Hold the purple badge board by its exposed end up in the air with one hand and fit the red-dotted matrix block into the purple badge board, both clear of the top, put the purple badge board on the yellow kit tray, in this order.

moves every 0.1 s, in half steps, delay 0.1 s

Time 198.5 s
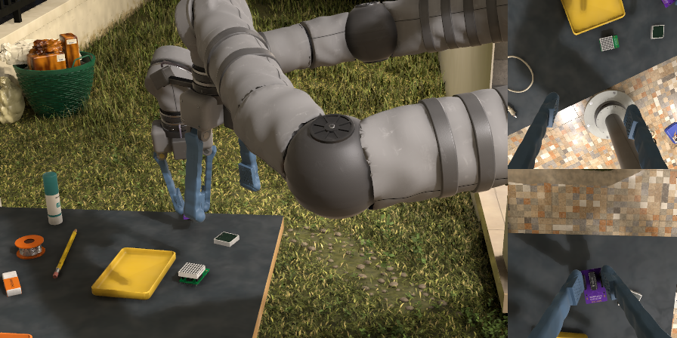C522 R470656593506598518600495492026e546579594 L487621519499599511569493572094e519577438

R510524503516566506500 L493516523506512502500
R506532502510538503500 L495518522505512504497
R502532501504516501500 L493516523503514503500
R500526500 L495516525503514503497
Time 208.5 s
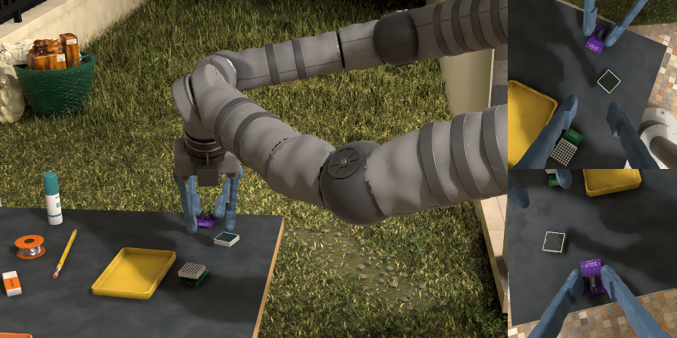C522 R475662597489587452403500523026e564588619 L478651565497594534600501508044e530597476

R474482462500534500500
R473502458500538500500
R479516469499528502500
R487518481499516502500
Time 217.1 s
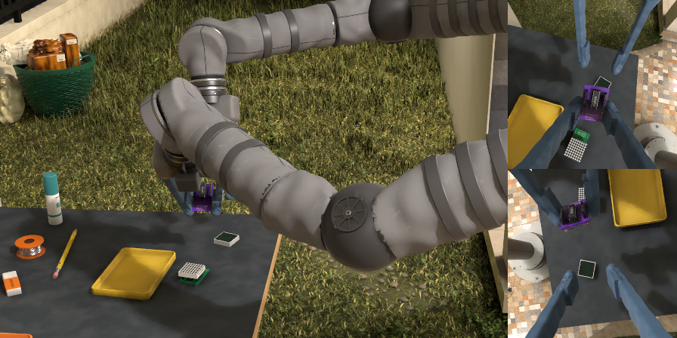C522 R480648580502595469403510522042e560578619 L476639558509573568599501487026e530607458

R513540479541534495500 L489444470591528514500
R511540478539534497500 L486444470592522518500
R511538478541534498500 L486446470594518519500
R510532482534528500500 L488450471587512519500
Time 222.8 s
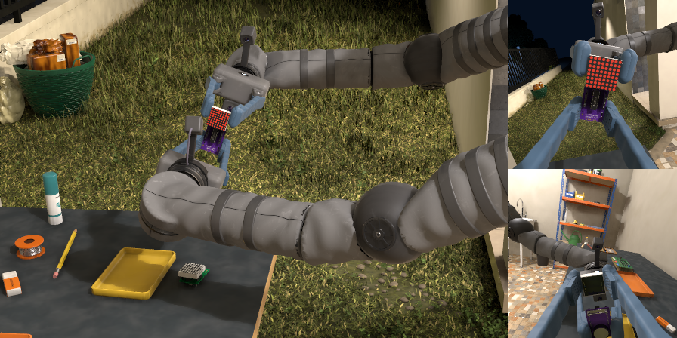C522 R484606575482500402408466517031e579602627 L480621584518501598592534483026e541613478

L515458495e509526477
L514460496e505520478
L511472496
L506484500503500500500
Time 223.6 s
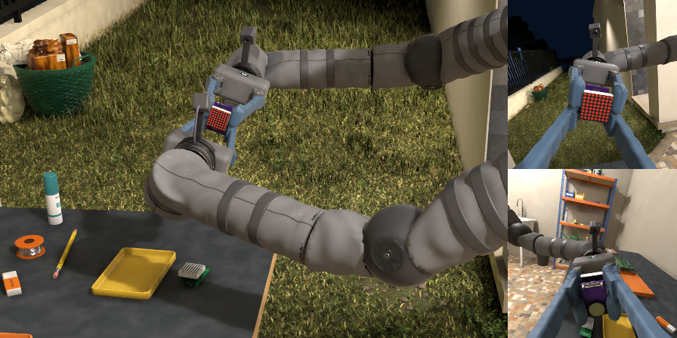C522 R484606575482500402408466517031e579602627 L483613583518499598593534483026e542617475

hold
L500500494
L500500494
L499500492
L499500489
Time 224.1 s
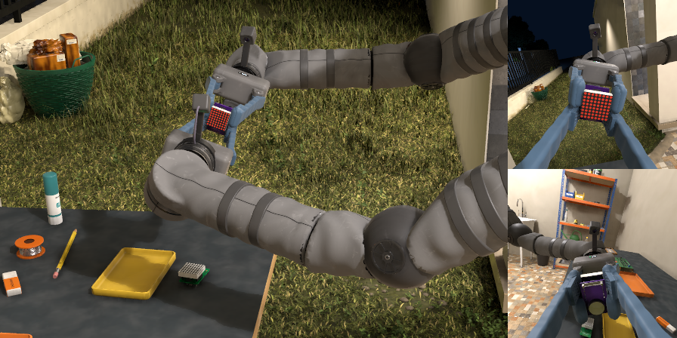C522 R484606574482500402408466517031e579602627 L483613583518500598593534483026e542617474

L497500485
L496500483
L496500480500500500500
L494500479
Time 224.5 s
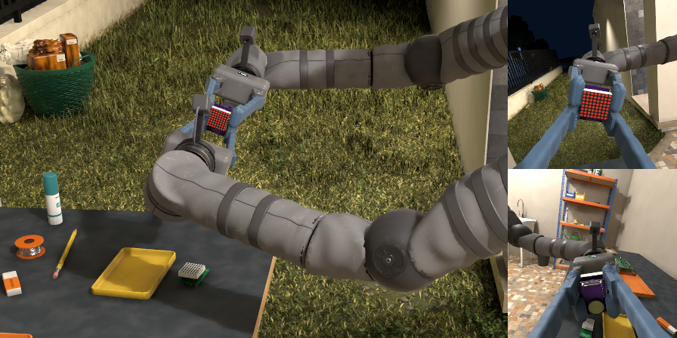C522 R484606574482499402408466517031e579602627 L483613581518500598592534483026e542618473

L494500476
R499500510502502501500 L494500476
L494500476
L494498479
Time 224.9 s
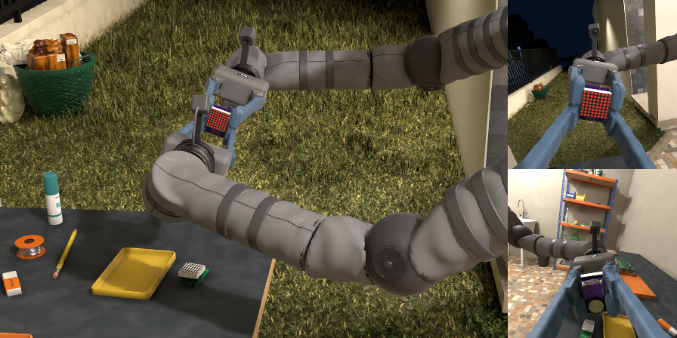C522 R484606573482499402408466517031e579602627 L483613580518501598592534483026e542618472

hold
hold
hold
L496500486
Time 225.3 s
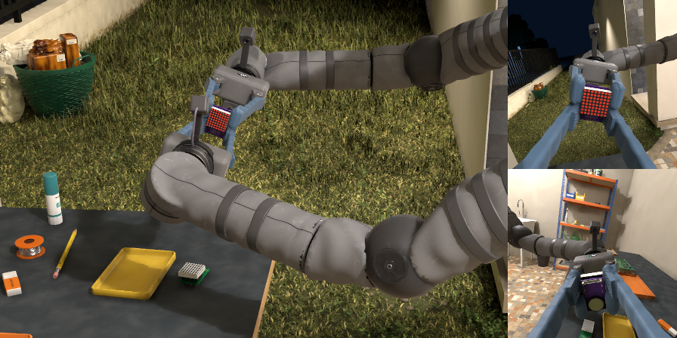C522 R484606573482499402408466517031e579602627 L483613579518501598592534483026e542619471

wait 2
L497500497
L499500507
L501500514
L501498517
L501498514
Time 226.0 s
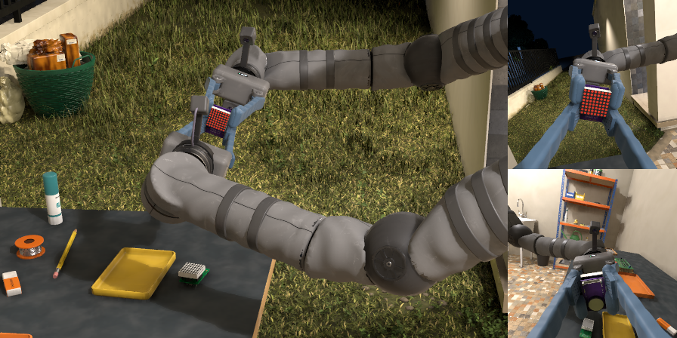C522 R484606574482500402408466517031e579602627 L483613580518500598592534483026e542618473

hold
hold
L502500504
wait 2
L501500498
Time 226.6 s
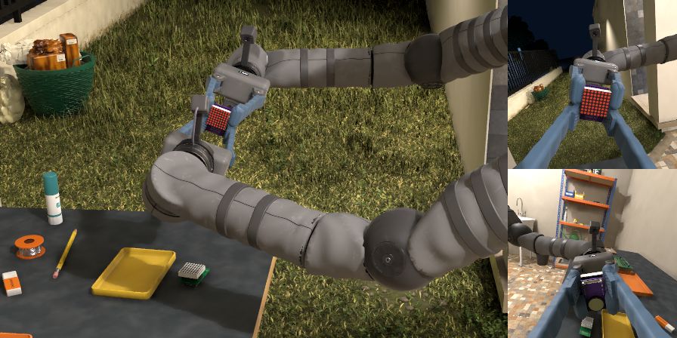C522 R484606575482500402408466517031e579602628 L483613581518500598592534483026e542617474

R500500497500500500519 L501500496
hold
L500500497
hold
hold
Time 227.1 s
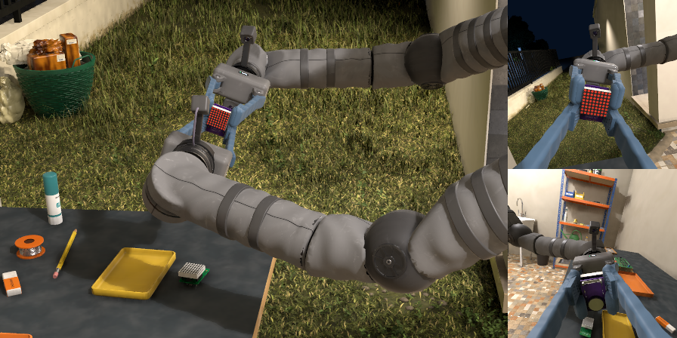C522 R484606575482500402408466517047e579602628 L483613581518500598592534483026e542618473

hold
R501498498
R507484501
R517472511500500500508 L498502499
R527466542 L493510489
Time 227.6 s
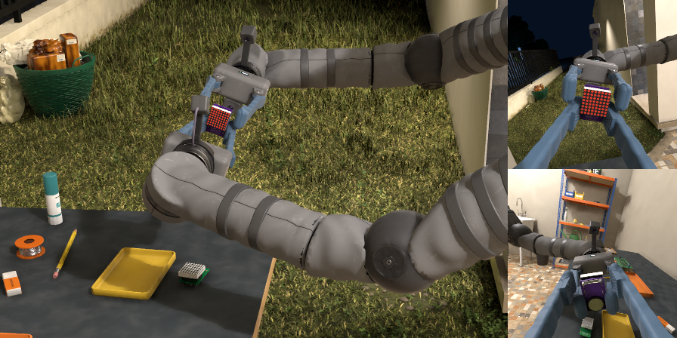C522 R485605575482500402408466517050e580601629 L483613581518500598593534483026e542618473

R537468574500500500515 L485522477496498505500
R543472597 L473538464486498525500
R544476600 L463550458473498550500
R532484574 L455556457463500571500
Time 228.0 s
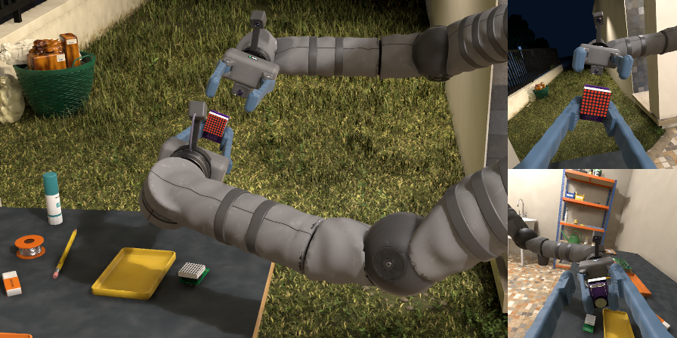C522 R490600586481500402408466518064e585598635 L480617577517504598590539483026e541617470

R518490541 L453558457454504582500
L453556460451508585500
L453554460449512585500
L453554460447518584500
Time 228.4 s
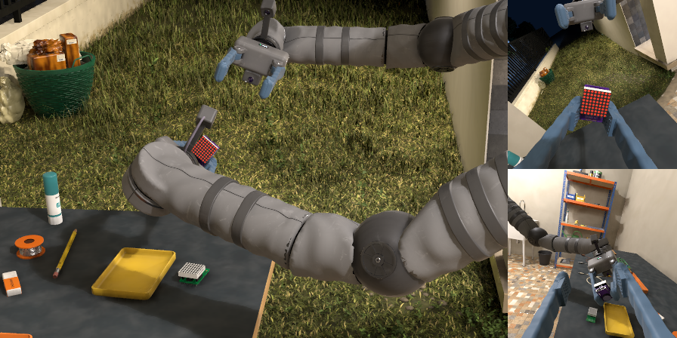C522 R494598593481500402408466517065e586596636 L473626570511534593565568468026e536613466

L451554459447522581500
L451552459445528580500
L451552459442532577500
L451552459441536573500
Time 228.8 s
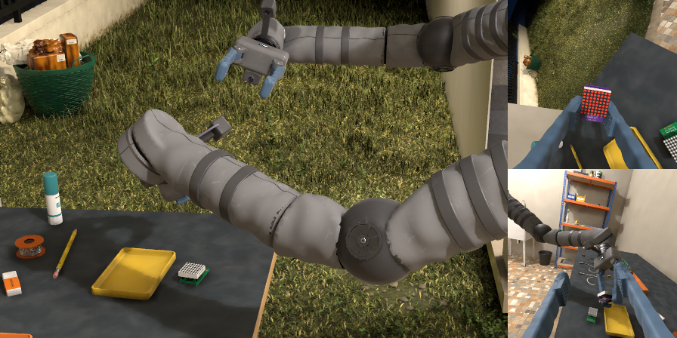C522 R494598593482500402408465517065e586596636 L465635564500562578526576440026e532607464

L451550459439538569500
L451550459437542565500
L453550457434544562500
L453548457431546557500
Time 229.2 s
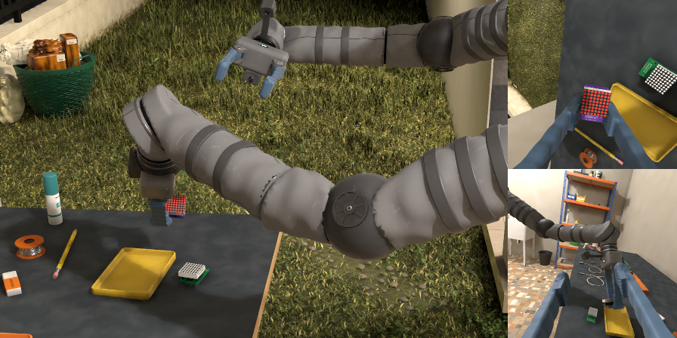C522 R494598593482500402408465517065e586596636 L458643557487582555484553417026e529600468

L454546458432546552500
L459538462438542542500
L466532469449534533500
L477518481466522521500
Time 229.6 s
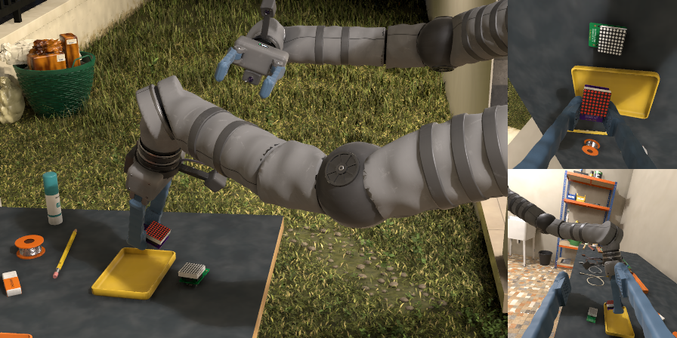C522 R494598593482500402408466517065e586596636 L451651551473592528453513413026e529594475

hold
hold
L498502499
hold
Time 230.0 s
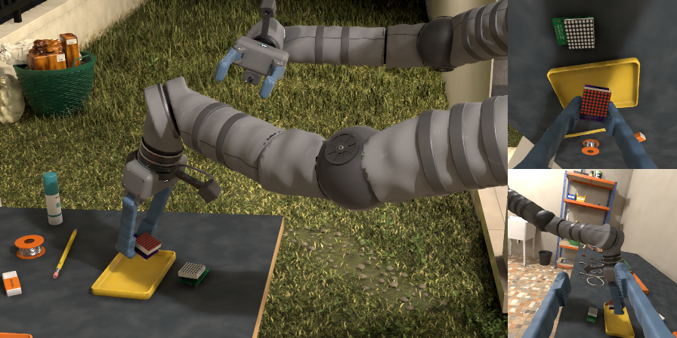C522 R494598593482500402408465517065e586596636 L449652549468593520446499416026e529593477

hold
L495526503
L489548504
L489556504
L492544501500500500500
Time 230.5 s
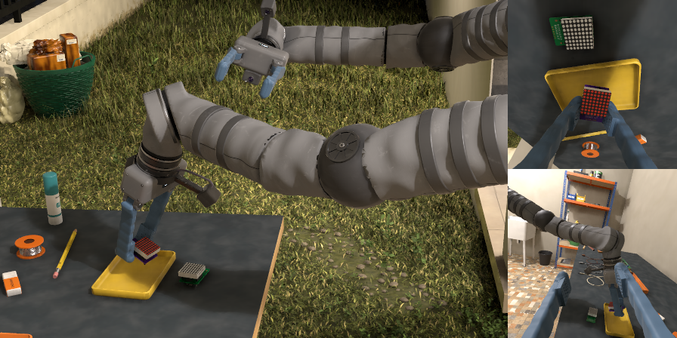C522 R494598593482500402408466517065e586596636 L448657550468593520446500416026e530592481

L496526499
hold
hold
hold
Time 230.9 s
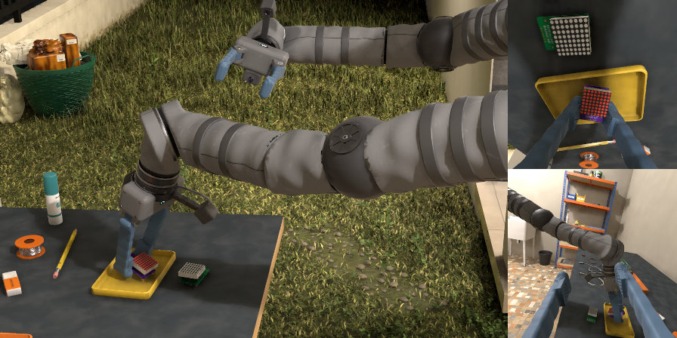C522 R494598593482500402408466517065e586596636 L447661549468593520446500416026e531592483

hold
L500500503500500500510
L502500501500500500506
hold
L500500500
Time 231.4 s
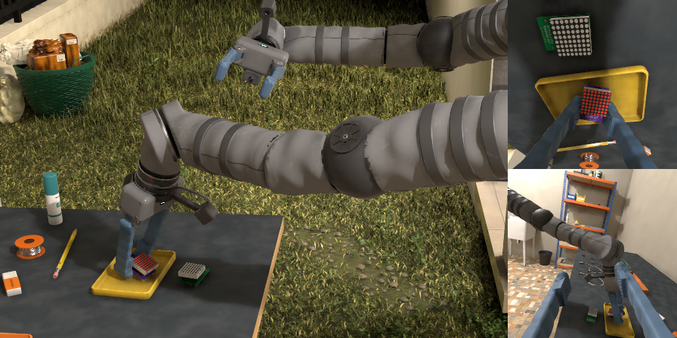C522 R494598593482500402408465517065e586596636 L447661550468593520446500416032e531592483

hold
hold
L500500500500500500512
hold
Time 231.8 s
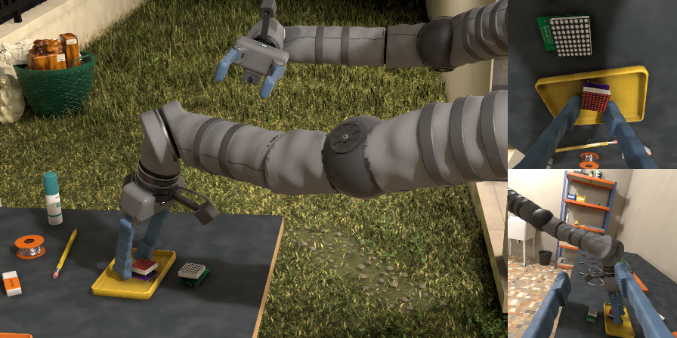C522 R494598593482500402408465517065e586596636 L447661550468593520446500416032e531591483

hold
hold
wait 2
L504486498
L510460495
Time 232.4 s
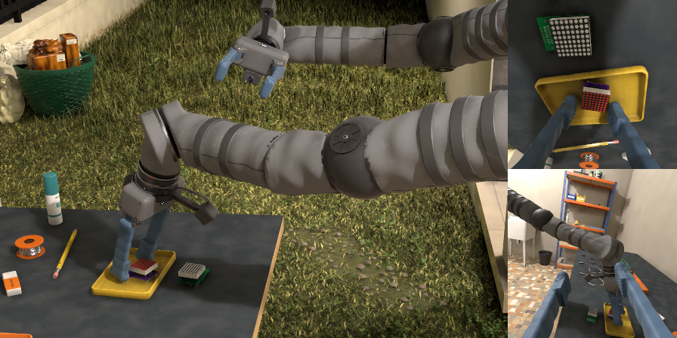C522 R494598593482500402408465517065e586596636 L447661550468593520446500416044e531592483

L518432489
L523408483
L528394479498500499521e475498440
L531382479
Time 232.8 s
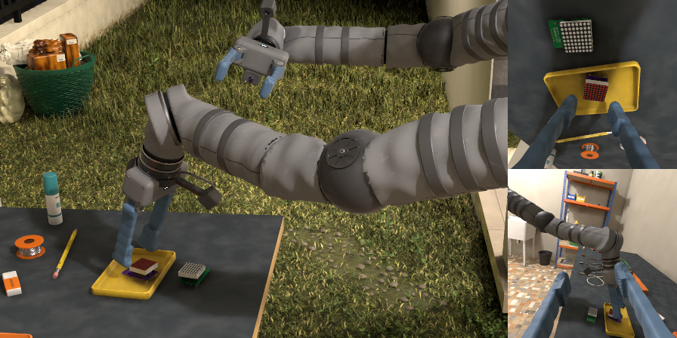C522 R494598593482500402408465517065e586596636 L450651548468593520446500416044e528594474

L527398481
L519432487
hold
hold
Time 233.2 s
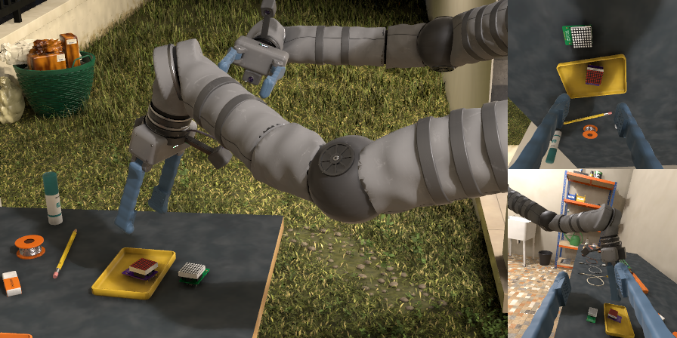C522 R494598593482500402408465517065e586596636 L454636545468593520446499416065e526592469

hold
hold
hold
hold
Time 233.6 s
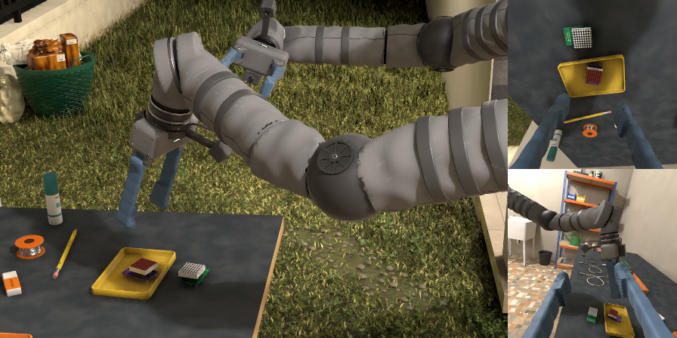C522 R494598593482500402408466517065e586596636 L454636545469593519446499416065e526592469

hold
hold
hold
hold
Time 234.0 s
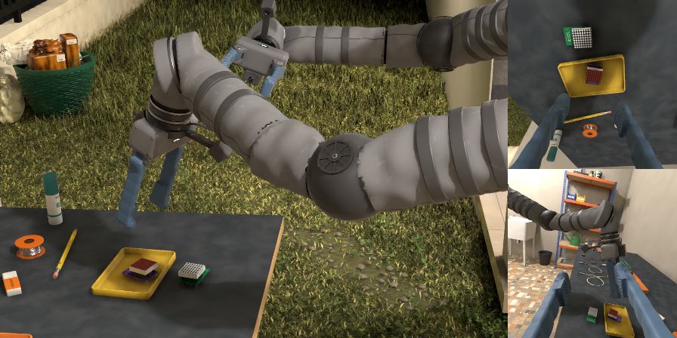C522 R494598593482500402408465517065e586596636 L454635545469593519446499416065e526592469

hold
hold
hold
hold
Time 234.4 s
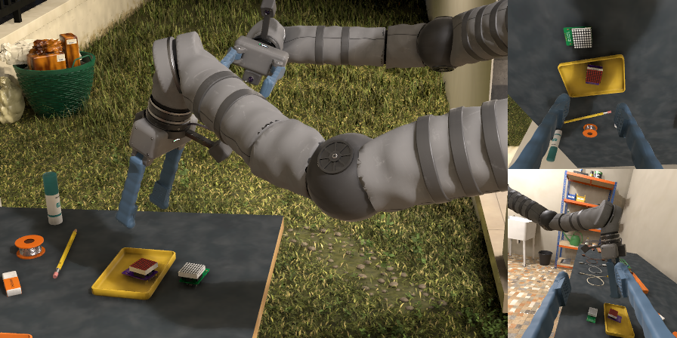C522 R494598593482500402408465517065e586596636 L454635545469593519446499416065e526592469

done
